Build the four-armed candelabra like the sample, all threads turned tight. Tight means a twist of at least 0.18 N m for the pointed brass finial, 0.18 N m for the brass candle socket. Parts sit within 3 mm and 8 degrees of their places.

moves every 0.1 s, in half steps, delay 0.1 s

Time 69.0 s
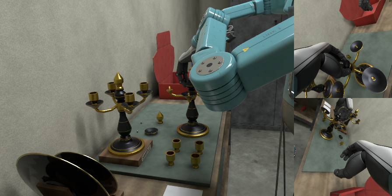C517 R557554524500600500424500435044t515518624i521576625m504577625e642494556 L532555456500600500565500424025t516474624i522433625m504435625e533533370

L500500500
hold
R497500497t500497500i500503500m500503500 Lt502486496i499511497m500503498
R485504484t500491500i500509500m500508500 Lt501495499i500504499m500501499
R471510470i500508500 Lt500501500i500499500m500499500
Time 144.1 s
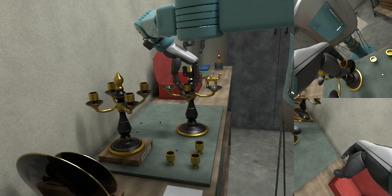C517 R547537527500600500400500499028t515517624i515576625m506544574e639489555 L526552438500600500400500506010t515471624i515435625m506455563e526501378

L500498496500492500500t500498500i500502500
L500498496500452500500t501501500i500499500e494496451
L501500497500412500500t501501500i500499500
L499500498500390500500t501501500i500498500
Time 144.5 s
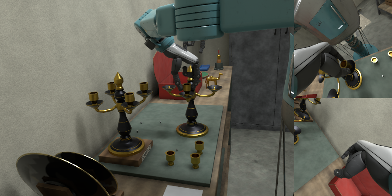C517 R547537527500600500400500499028t515517624i515576625m506544574e639489556 L526552438500600500401500483013t515472624i515434625m506455563e525501369

L500500500500386500500t500502500i500498500e506488393
L500500500500384500500
L500500500502388499500t500502500m500500501e516462414
L502498499504404499500m500501505e517438444
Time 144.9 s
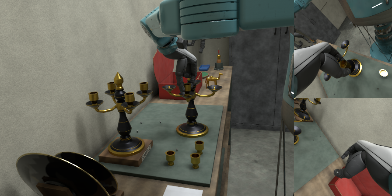C517 R547537527500600500400500499028t515517624i515576625m506544574e639489555 L526553438499600499446498416016t515474624i515431625m506455563e527496349

L503498501504420499500m500500506e517416472
L501500502502430499500t500501500i500499500
L502500499500434500500m500499504
L502500499499436498500m500500502e510450509
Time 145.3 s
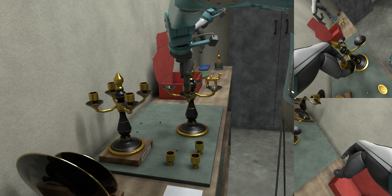C517 R547537527500600500400500499028t515517624i515576625m506544574e639489555 L526552438499600500495500400017t515475624i515431625m506456568e530484346

L502500499502436499500m500500502
L500500500500432500500m500500502
L498498501500420500500
L499498503502406499500m500500502
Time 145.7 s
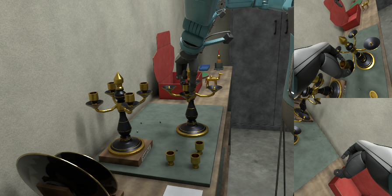C517 R547537527500600500400500499028t515517624i515576625m506544574e638489555 L527553438500600499541499409018t515475624i515430625m507456571e531478348

L499498503503396501500e486504576
L499500503501390502500m500500502
Re499496498 L499500503500388500500e496496611
L500502500500386500500m500501501
